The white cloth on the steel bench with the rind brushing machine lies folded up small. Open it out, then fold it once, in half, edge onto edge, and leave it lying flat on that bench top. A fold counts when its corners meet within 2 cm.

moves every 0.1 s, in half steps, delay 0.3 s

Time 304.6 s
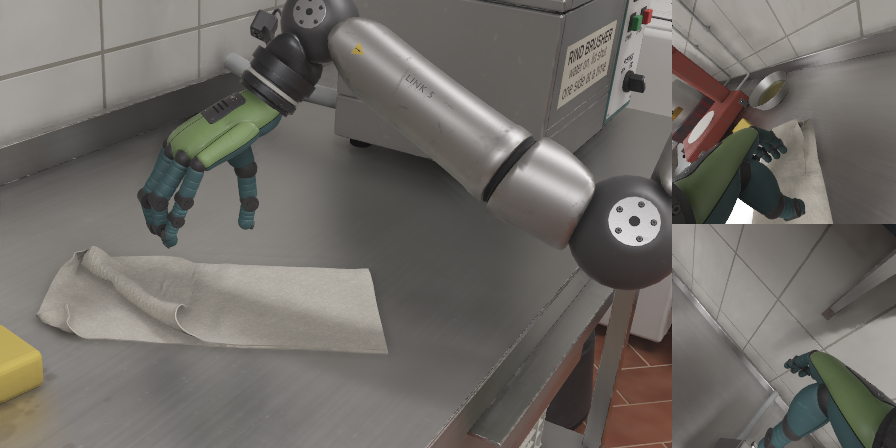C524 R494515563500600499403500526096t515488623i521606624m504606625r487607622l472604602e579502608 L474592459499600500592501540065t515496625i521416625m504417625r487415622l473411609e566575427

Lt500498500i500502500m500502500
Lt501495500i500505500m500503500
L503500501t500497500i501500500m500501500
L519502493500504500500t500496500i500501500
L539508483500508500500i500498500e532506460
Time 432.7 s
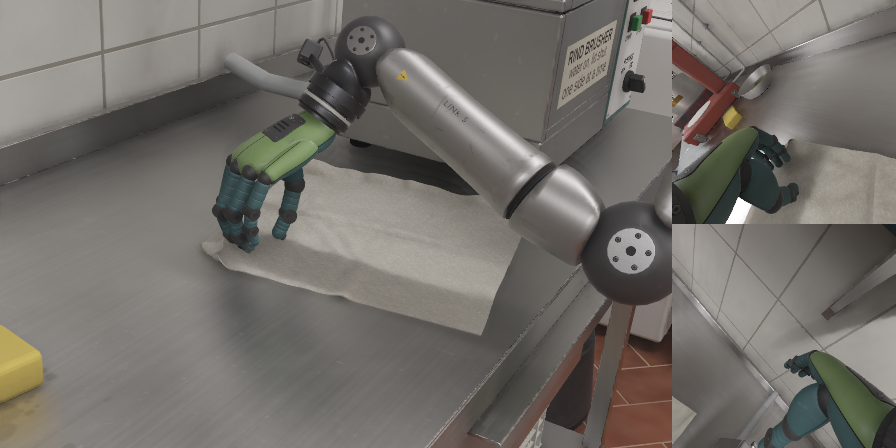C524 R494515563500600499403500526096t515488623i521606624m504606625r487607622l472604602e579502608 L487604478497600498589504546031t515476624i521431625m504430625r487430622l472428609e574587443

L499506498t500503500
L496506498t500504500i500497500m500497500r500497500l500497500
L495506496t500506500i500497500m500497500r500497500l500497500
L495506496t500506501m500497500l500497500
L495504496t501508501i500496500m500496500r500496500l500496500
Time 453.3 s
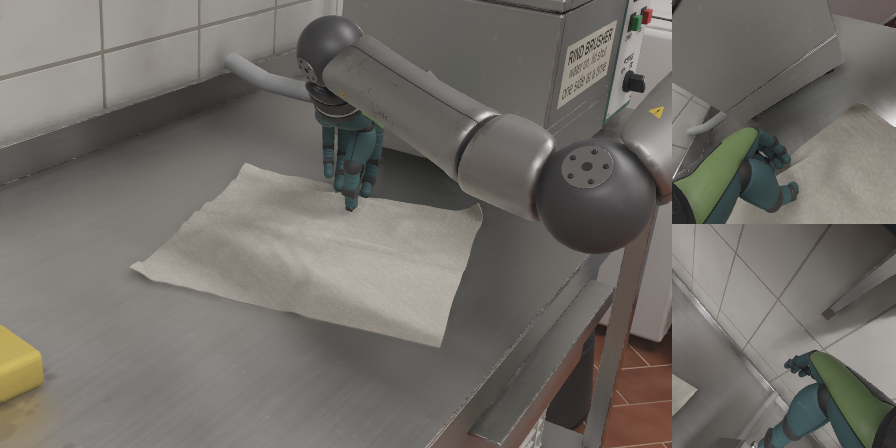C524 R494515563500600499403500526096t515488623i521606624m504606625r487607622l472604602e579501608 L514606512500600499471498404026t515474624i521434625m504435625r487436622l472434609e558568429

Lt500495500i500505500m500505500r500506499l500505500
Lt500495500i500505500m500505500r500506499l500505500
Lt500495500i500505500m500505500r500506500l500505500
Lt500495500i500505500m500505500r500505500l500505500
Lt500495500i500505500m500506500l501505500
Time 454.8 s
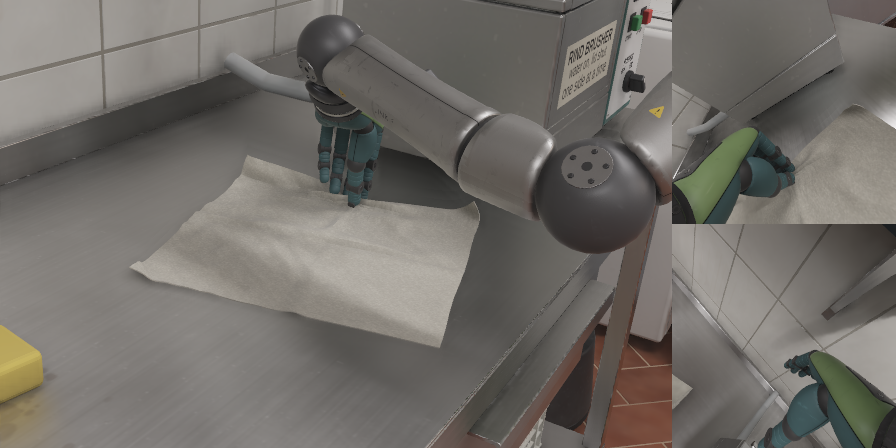C524 R494515563500600499403500526096t515488623i521606624m504606625r487607622l472604602e579501608 L514605512499600499471498404000t515462626i522449626m504452626r487453621l473451609e558568429

Lt501484495
L500500500
L500490496
L499480494
L496472493
L496468493
L498470492
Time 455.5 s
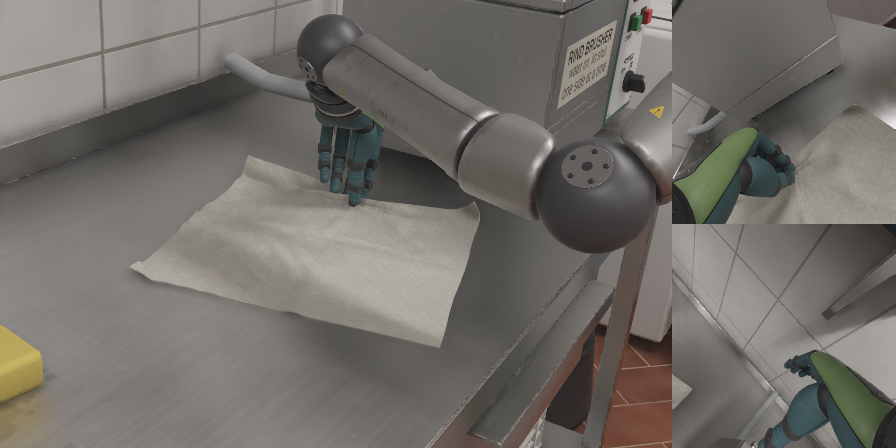C524 R494515563500600499403500526096t515488623i521606624m504606625r487607622l472604602e579501608 L514605512500600498471498404000t515461625i522448626m504451626r487453621l473451609e558568429

L499476494
hold
L499496498
hold
hold
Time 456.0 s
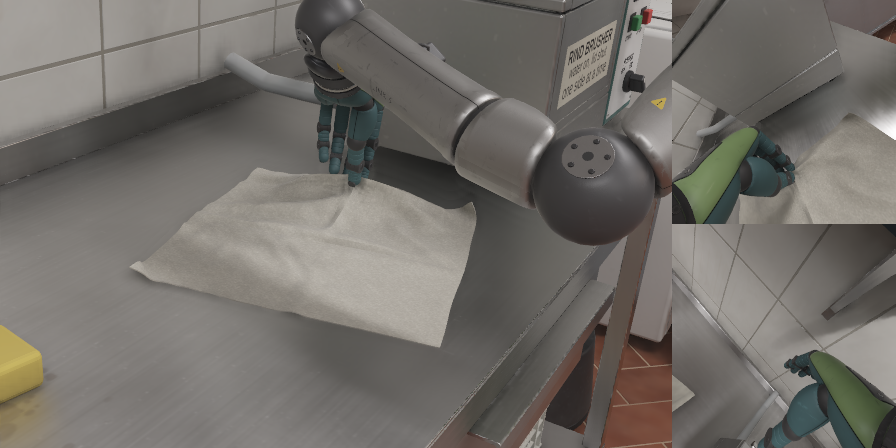C524 R494515563500600499403500526096t515488623i521606624m504606625r487607622l472604602e579501608 L514597510499600499471498404000t515461625i522448626m504451626r487453621l473451609e557565427

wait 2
L498482492502500499500
L493464481
L487446463502500499500e492472472
L485436448503500498500
L481438437504500500500
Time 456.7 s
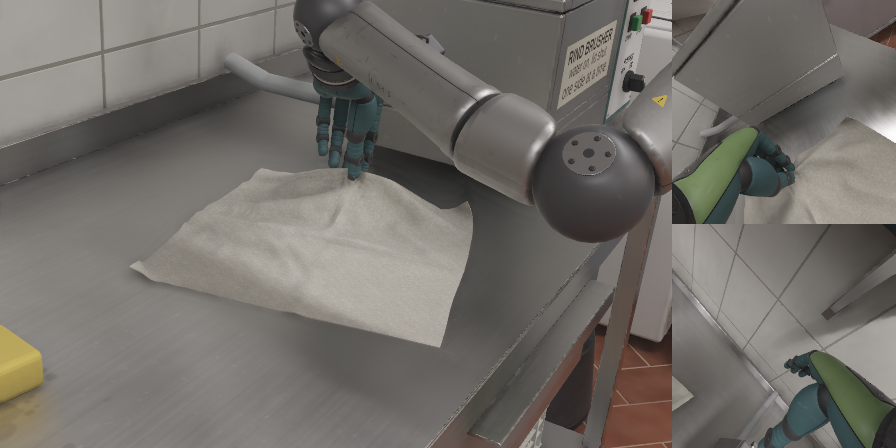C524 R494515563500600499403500526096t515488623i521606624m504606625r487607622l472604602e579501608 L513594509500600499471499404000t515461625i522448626m504451626r487453621l473451609e557565427

L477446427504500500500
L474456418503500498500
L474470415503500498500
L472490412
L472512412502500499500
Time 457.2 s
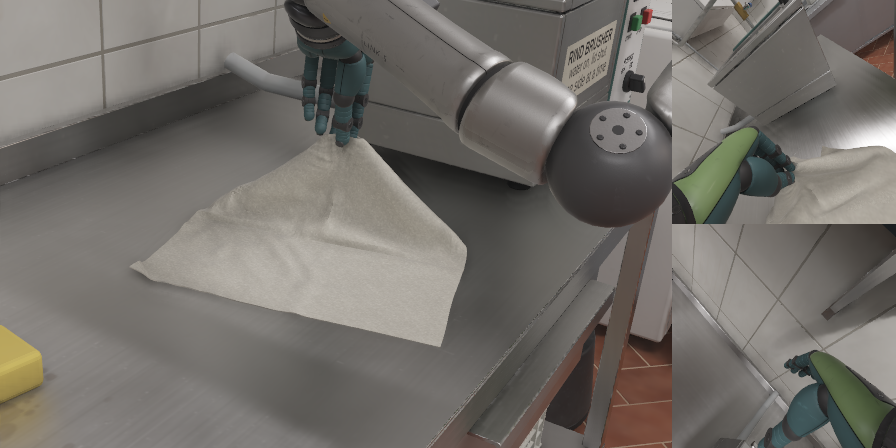C524 R494515563500600499403500526096t515488623i521606624m504606625r487607622l472604602e579501608 L508579493500600503471503404000t515461625i522448626m504451626r487453621l473451609e556557418

L474530415503500498500
L475542419503500498500
L478556429502500499500
L484564442502500499500
L489560458502500499500
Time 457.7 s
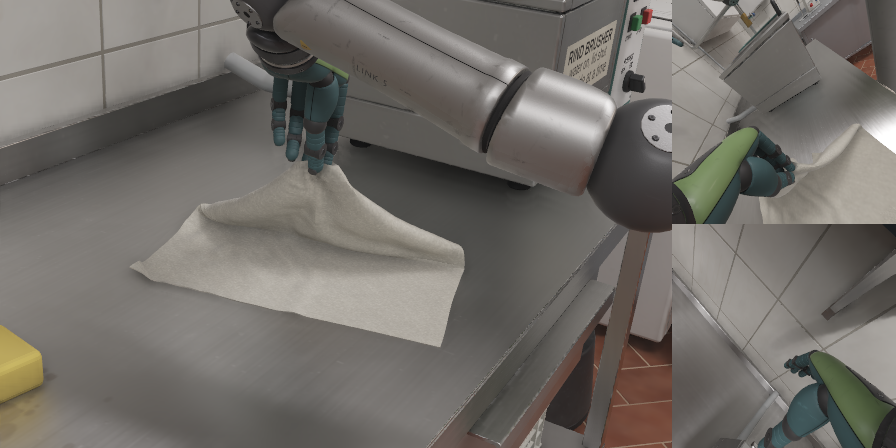C524 R494515563500600499403500526096t515488623i521606624m504606625r487607622l472604602e579502608 L501580469502600506471507404000t515461625i522448626m504451626r487453621l473451609e560553408

L491550470
L494542478500500500500
L494540483502500499500
L494536487
L497532490
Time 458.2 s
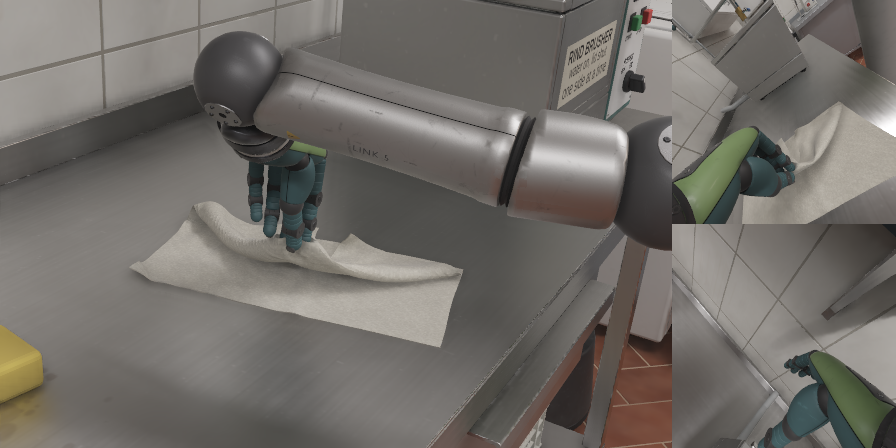C524 R494515563500600499403500526096t515488623i521606624m504606625r487607622l472604602e579502608 L498595457503600508471509405000t515461625i522448626m504451626r487453621l473451609e564555406

L499520494
hold
hold
hold
L502500503
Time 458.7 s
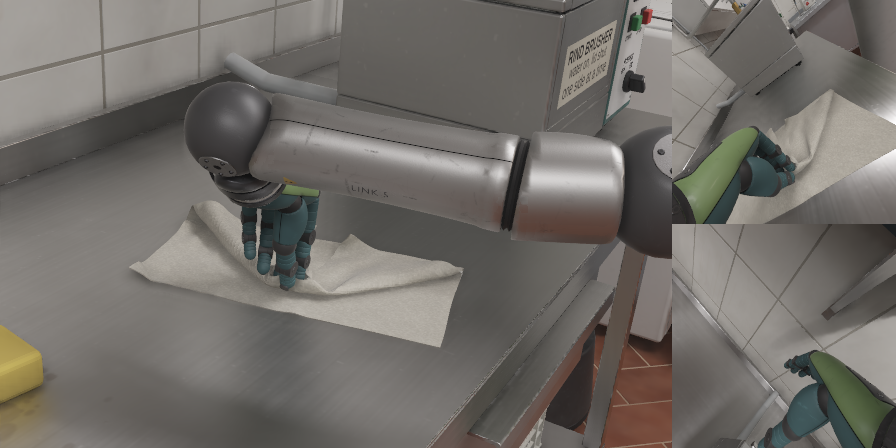C524 R494515563500600499403500526096t515488623i521606624m504606625r487607622l472604602e579501608 L497602454503600509472510405000t515461625i522448626m504451626r487453621l473451609e564558407

L502500508
L502500508
L501500506t501485495i498509497
L502500503t501492497i499503499m500499499r500494501l498494501
L501498502t500506499i500489501m499486500r499483502l498487501
L500496500t500516499i500486499m500481500r499480501l499480501
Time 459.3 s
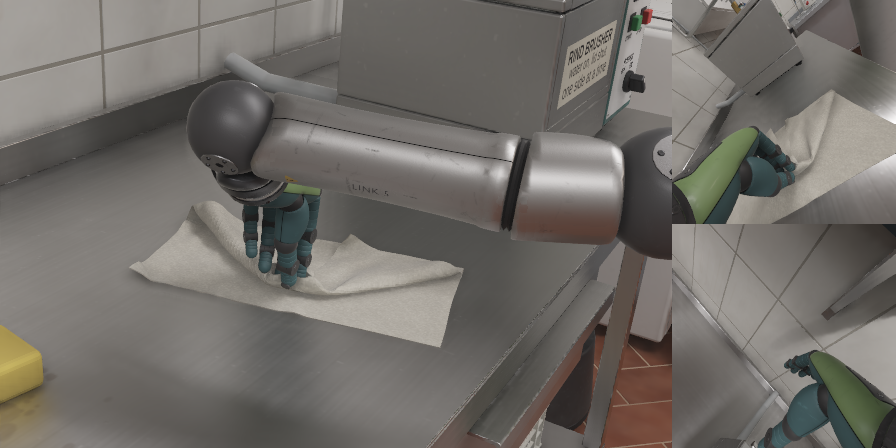C524 R494515563500600499403500526096t515488623i521606624m504606625r487607622l472604602e579501608 L497602455503600509471510405000t515461625i522448626m504451626r487453621l473451609e564558407

L500494500t500518499i500481500m500485500r501487499l501484500
Lt500512500i500485499m500489500r501492499l501491499
L500494500i500492499r501495499l501494499
L500480500500492500500r500496500e505488485
L500466500498484501500
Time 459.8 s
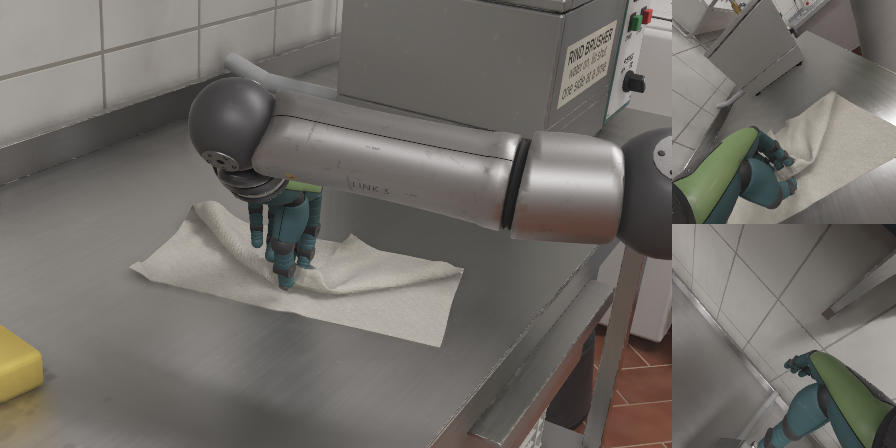C524 R494515563500600499403500526096t515488623i521606624m504606625r487607622l472604602e579501608 L497602456503600509471510405023t515473624i521437626m504434626r487434622l471432610e564558407

L501464502496478500500
L501468506494474501500
L506476522494470501500
L514484543493466500500
L523492565493464500500
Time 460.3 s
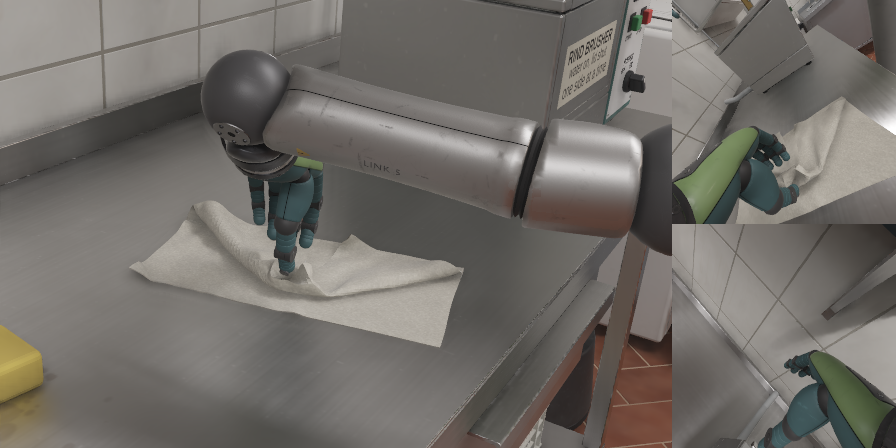C524 R494515563500600499403500526096t515488623i521606624m504606625r487607622l472604602e579501608 L497596456502600507481508402035t515478624i521429625m504429626r487428622l472426609e566555403

L526494578493466500500
L523496568496474500500
L518498552497484499500
L508500525498492501500
L502500508
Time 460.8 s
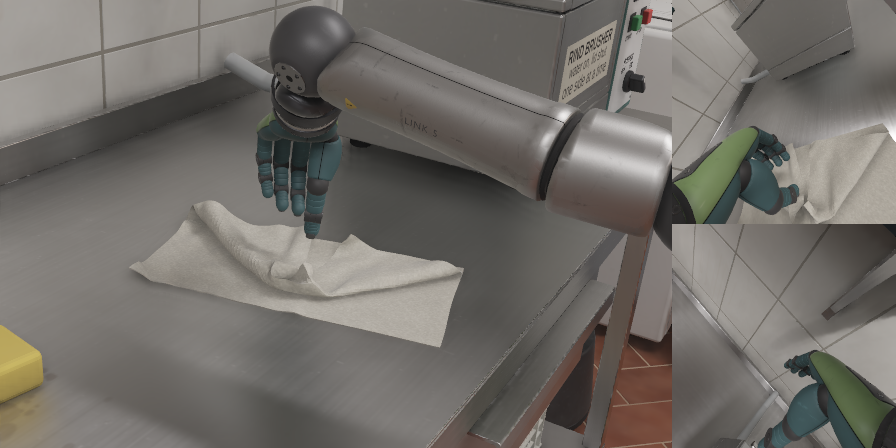C524 R494515563500600499403500526096t515488623i521606624m504606625r487607622l472604602e579501608 L501592469500600500512500401035t515478624i521429625m504429626r487428622l472426609e570555400

hold
hold
L515510505500490500500t500498500i500502500m500502499r500501500l500501500
L532522511500480500500
L542534515502474499500i500501500m500501500
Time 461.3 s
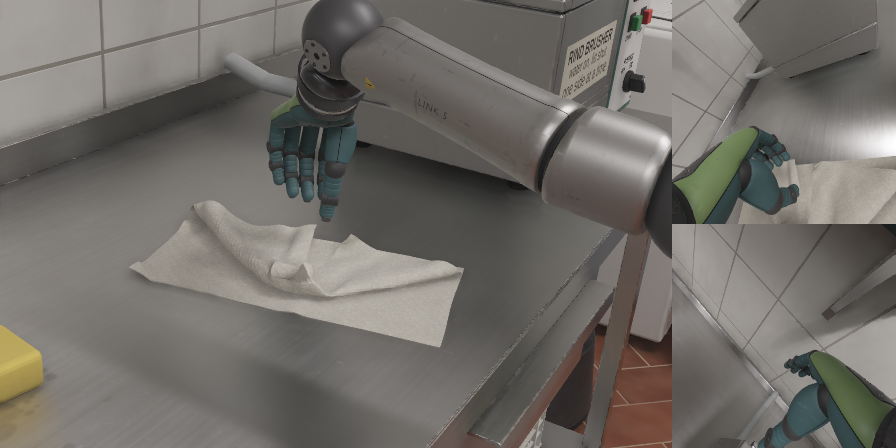C524 R494515563500600499403500526096t515488623i521606624m504606625r487607622l472604602e579501608 L504592476500600499520499402035t515478624i521429625m504429626r487428622l472426609e570557401

L536542513502470499500
L523540507500474500500
L509528504500484500500
L501522502
L500518500500498500500
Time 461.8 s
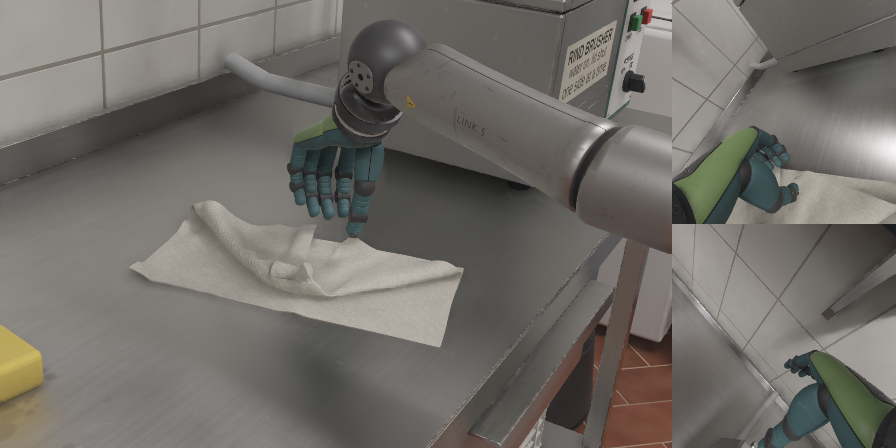C524 R494515563500600499403500526096t515488623i521606624m504606625r487607622l472604602e579501608 L511599478500600499537499407031t515476625i521430625m504430625r487429622l472427609e576558396

hold
hold
Lt500497500i500502500m500503500r500503500l501503500
Lt500495500i500504500m500505500r500505500l501505500
Lt500495500i500504500m500505500r500505500l500505500
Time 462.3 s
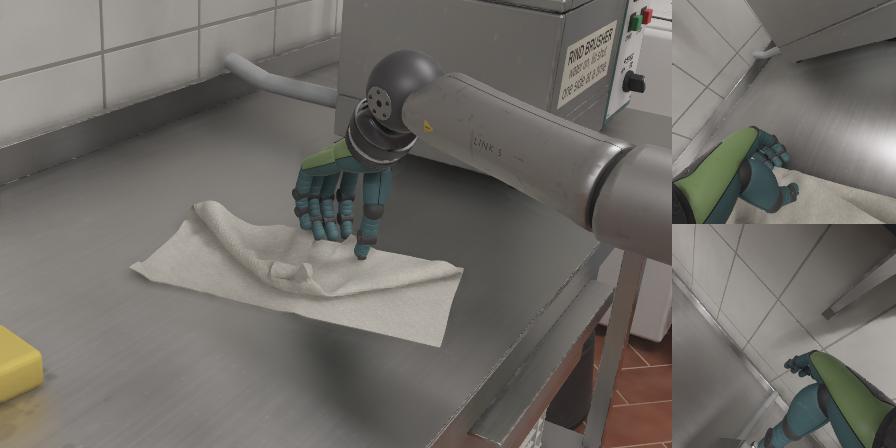C524 R494515563500600499403500526096t515488623i521606624m504606625r487607622l472604602e579501608 L512604479500600499544499410031t515476625i521430625m504430625r487429622l472427609e578560396

Lt500495500i500504500m500506500r500506500l500505500
Lt500496500i500504500m500506500r500506500l500505500
Lt500496500i500504500m500506500r500506500l500506500
Lt500495500i500505500m500506500r500506500l500506500
L500502500t500495500i500505500m500506500r500506500l500506500
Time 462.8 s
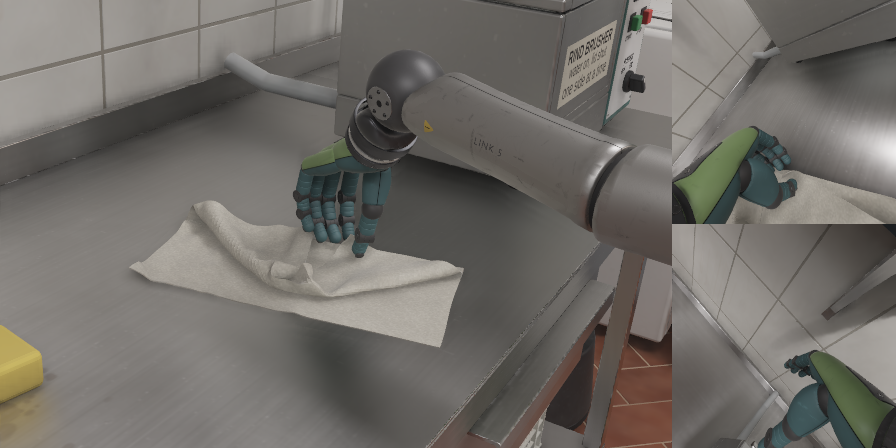C524 R494515563500600499403500526096t515488623i521606624m504606625r487607622l472604602e579501608 L512604479500600499544499410019t515470625i521435625m504437626r487436622l472434609e578560396

Lt500495500i500505500m500506500r500506500l500506500
Lt500495500i500505500m500506500r500506500l500506500
Lt500495500i500505500m500506500r500506500l500506500
Lt500495500i500505500m500506499r500506500l500506500
Lt500494500i500505500l500505500
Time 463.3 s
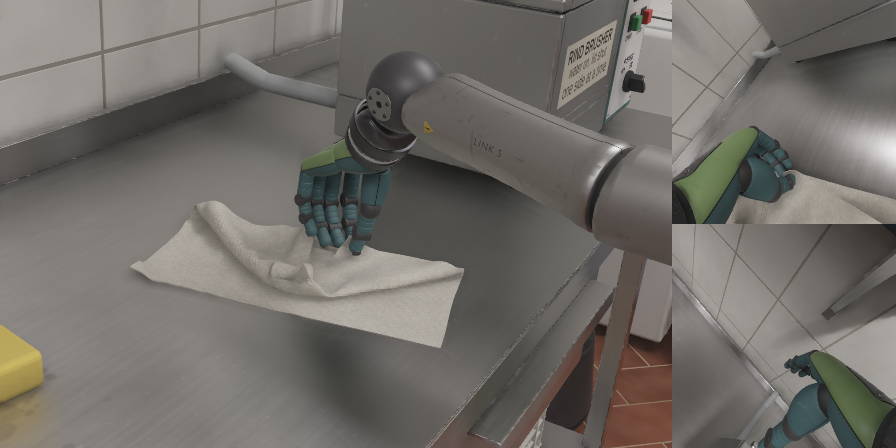C524 R494515563500600499403500526096t515488623i521606624m504606625r487607622l472604602e579501608 L512604479500600499544499410004t515463625i521443625m504446626r487446622l472443610e578560396

Lt500493499i500506499
Lm500502499
Lt500492497m501504498
Lt500487495i499508497m501505498
Lt501485494i499509496m501506497
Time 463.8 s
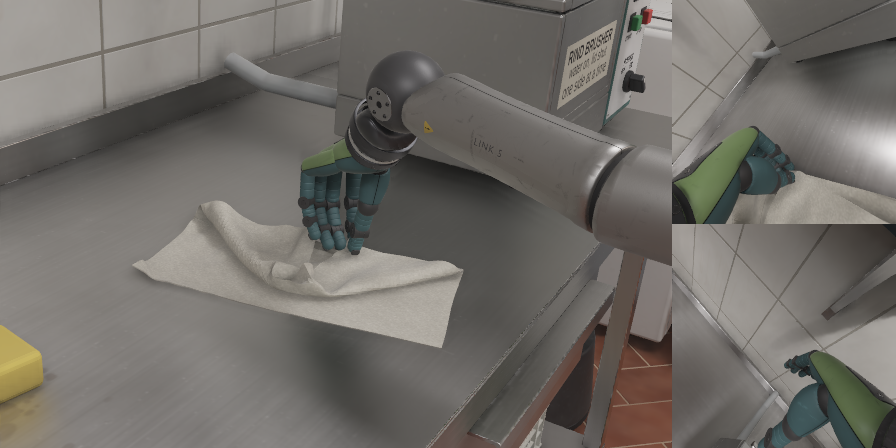C524 R494515563500600499403500526096t515488623i521606624m504606625r487607622l472604602e579501608 L512604479500600499544499410000t516460626i522447626m504451626r487453622l472451610e578560396

hold
Li499509497
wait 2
L500498500
L502486496
L505474492
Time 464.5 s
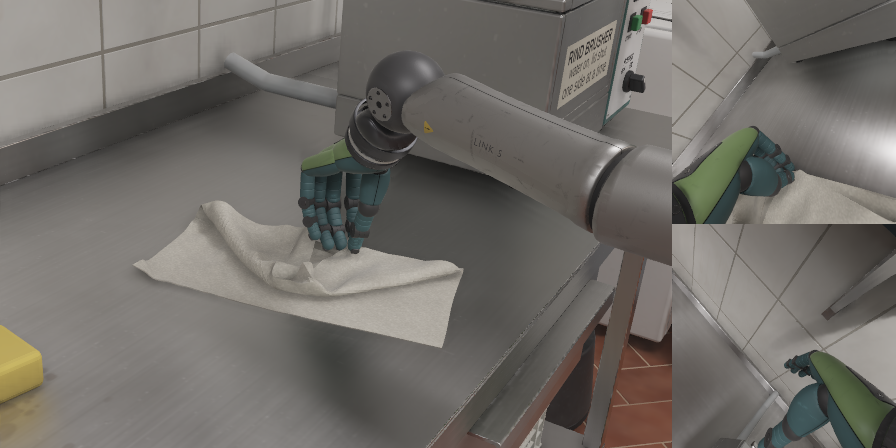C524 R494515563500600499403500526096t515488623i521606624m504606625r487607622l472604602e579501608 L512604479500600499544499410000t516459625i522447626m504452626r487453622l472451610e578560396

L505470490m500505498
L505472490
L503482493
hold
hold
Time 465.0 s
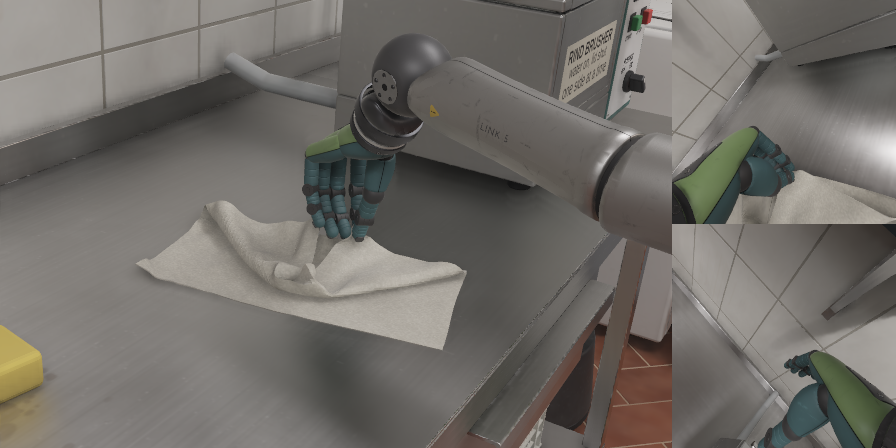C524 R494515563500600499403500526096t515488623i521606624m504606625r487607622l472604602e579501608 L513599477500600499544499410000t516459625i522447626m504452626r487453622l472451610e579558394

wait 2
L501492495503500501500
L504484488504502502500
L508480486504502502500
L507482489505502501500
L503490493
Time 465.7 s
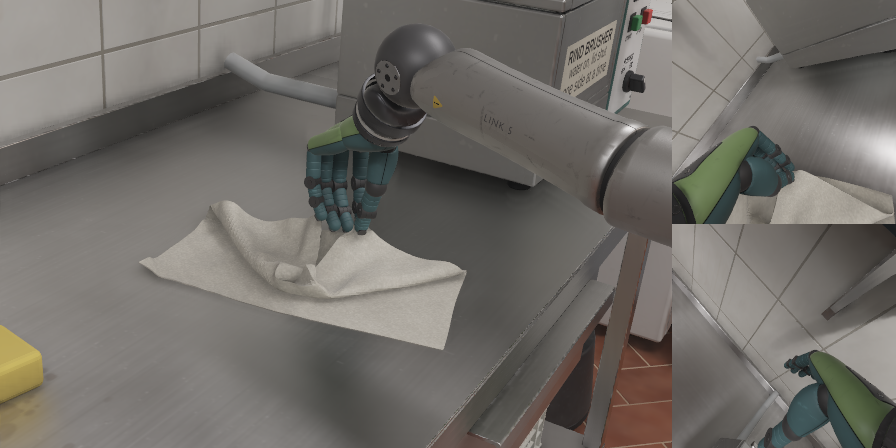C524 R494515563500600499403500526096t515488623i521606624m504606625r487607622l472604602e579501608 L514597476500600500544500410000t516459625i522447626m504452626r487453622l472451610e579556393

L501498497
hold
hold
hold
L497512507497500499500
L492524514495498499500
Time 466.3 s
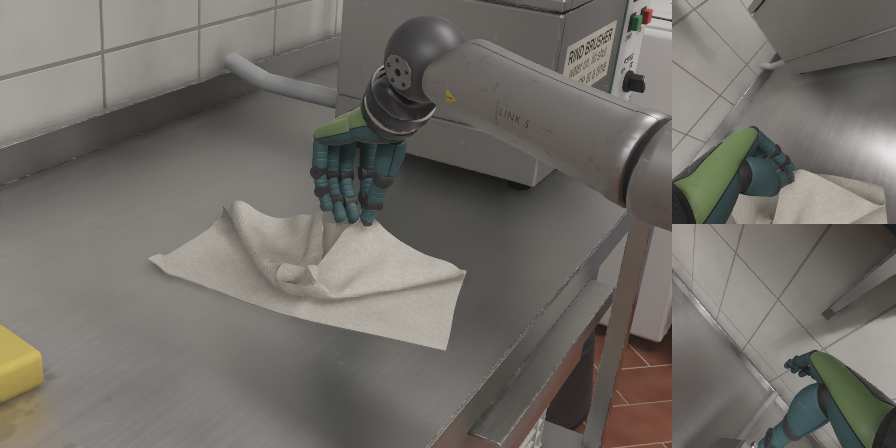C524 R494515563500600499403500526096t515488623i521606624m504606625r487607622l472604602e579501608 L515594474499600503543503410000t516459625i522447626m504452626r487453622l472451610e581553390

L489530521495498499500
L490528522496498498500
L490526522
L491520520
L491516517
